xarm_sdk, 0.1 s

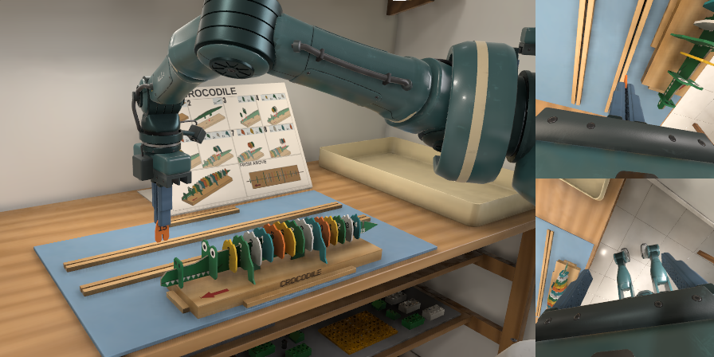R 415 39 329, 0 0 -100, 0 -100 0, 110. L 103 671 116, 0 0 -100, -58 -81 -1, 2. Base. Camera -684 311 469, 93 21 -31, 24 -97 4
right.set_servo_cartesian([414.8, 38.9, 329.4, 180.0, 0.0, 0.0])
right.set_gripper_position(850)
left.set_servo_cartesian([102.6, 670.6, 116.0, -179.7, -0.1, -35.7])
left.set_gripper_position(19)
base.move(0.0, 0.0, 0.0)

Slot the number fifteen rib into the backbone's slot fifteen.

right.set_servo_cartesian([414.8, 38.7, 329.4, 180.0, 0.0, 0.0])
left.set_servo_cartesian([131.9, 626.4, 151.6, -180.0, -0.8, -24.5])
left.set_gripper_position(4)
